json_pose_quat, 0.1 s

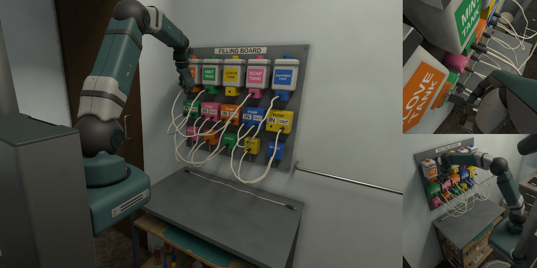R 655 185 484, 37 64 -67, 0 -72 -69, 0, tips 18 37 106, 19 53 108, 6 45 62. Base. Camera -251 -489 591, 82 50 -28, 53 -85 3
{"arm": {"position": [0.655, 0.185, 0.484], "rotation": [0.367, -0.911, 0.071, -0.174], "gripper": 0.000, "thumb": [0.018, 0.037, 0.106], "index": [0.019, 0.053, 0.108], "middle": [0.006, 0.045, 0.062]}, "base": [0.000, 0.000, 0.000]}

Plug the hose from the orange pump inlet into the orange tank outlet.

{"arm": {"position": [0.668, 0.191, 0.484], "rotation": [0.361, -0.916, 0.066, -0.162], "thumb": [0.020, 0.052, 0.097], "index": [0.022, 0.039, 0.098]}, "base": [0.000, 0.000, 0.001]}
